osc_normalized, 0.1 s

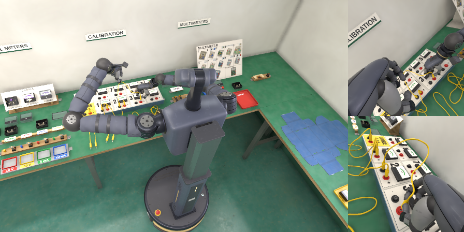R 546 116 88, -18 27 -94, 73 68 6, 1, tips 16 35 107, 19 56 110, 6 45 63, -10 43 56, -22 42 51. L 470 248 371, -7 -19 -98, -93 37 0, 14, tips 17 -26 106, 17 -67 108, 6 -43 74, -10 -40 66, -21 -39 59. Base. Camera -568 426 1343, 55 -30 -78, -38 -92 8

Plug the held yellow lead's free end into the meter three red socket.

[-0.002, -0.005, -0.015, 0.000, 0.000, 0.000, 1.00, 0.000, 0.000, 0.000, 0.000, 0.000, 0.000, 0.000, 0.000, 0.000, 0.000, 0.000, 0.000, 0.000, 0.000, 0.000, 0.000, 0.000, 0.000, 0.000, 0.000, 0.000, 0.71, 0.000, 0.000, 0.000, 0.000, 0.000, 0.000, 0.000, 0.000, 0.000, 0.000, 0.000, 0.000, 0.000, 0.000, 0.000, 0.000, 0.000, 0.000]
